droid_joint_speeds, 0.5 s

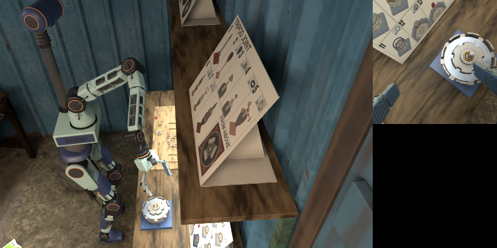R joints 1 59 -65 113 -82 -46 -76, 415 -423 936, 32 -30 -90, -68 -73 1, 138. Torso joints 420. Base. Camera 434 -1378 2135, 9 75 -65, 99 -14 -2

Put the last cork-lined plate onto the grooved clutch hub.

[-0.45, -0.08, 0.07, 0.26, 0.11, 0.09, -0.15, 0.00, 0.002, 0.000, 0.000, 0.000]
